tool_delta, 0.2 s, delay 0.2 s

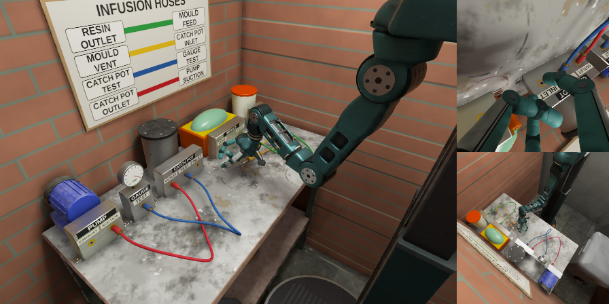R -13 630 833, -73 68 -6, -64 -72 -27, 37, tips 0 29 107, 22 13 153, -22 13 152. Base. Camera 705, 0 57 82, 100 0 0

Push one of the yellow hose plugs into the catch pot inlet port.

R447427448510530476499i500500500m500501500
